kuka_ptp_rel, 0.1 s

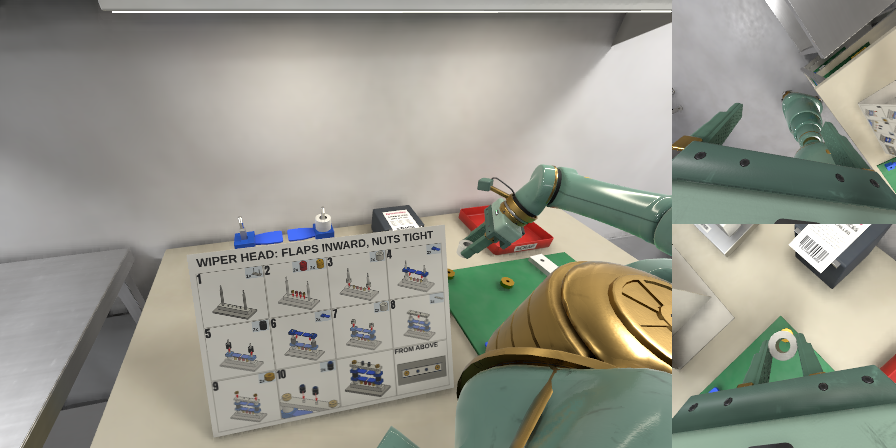R joints 105 119 -112 81 -84 74 -89, 231 -677 113, 47 19 -86, 36 -93 -1, 33. L joints 145 52 -119 98 164 -123 84, 424 304 402, 0 0 -100, 0 -100 0, 110. Torso joints 393. Base. Head -49 35. Camera 106 -66 566, 54 -61 -58, -75 -66 0

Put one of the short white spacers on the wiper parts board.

R: PTP_REL {A1 0.94, A2 0.36, A3 -1.68, A4 -1.91, A5 1.14, A6 -0.85, A7 -1.72}
R: GRIP(1.1)
L: PTP_REL {A1 -0.02, A2 0.00, A3 0.00, A4 -0.07, A5 0.01, A6 -0.03, A7 -0.05}
